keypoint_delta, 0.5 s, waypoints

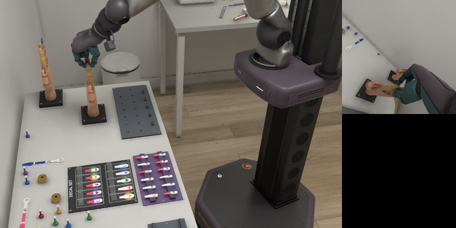R -258 639 1156, -2 94 34, -100 0 -8, 2, tips 15 34 124, 16 58 125, 6 44 66, -9 40 59, -21 40 53. Base. Camera 1629, 1 58 81, 100 -1 0

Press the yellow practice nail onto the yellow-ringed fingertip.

R506500502482499500492499494t502517494i503483493m500501497r499501498l500501499
